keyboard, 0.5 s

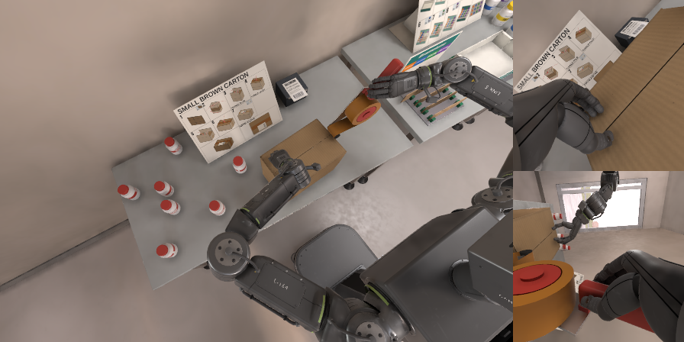R 323 681 486, -66 64 39, -71 -37 -60, 15, tips 19 25 104, 18 54 106, 4 51 105, -10 49 101, -23 47 91. L 35 842 306, 0 100 1, 40 1 -92, 30, tips 13 -21 103, 17 -63 104, 4 -65 104, -11 -67 103, -23 -69 92. Base. Camera 1061, -7 95 32, 100 8 0

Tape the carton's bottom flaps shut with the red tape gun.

R> a55 r21 s38 i11 l15 x15 thumb -1 0 0 L> z11
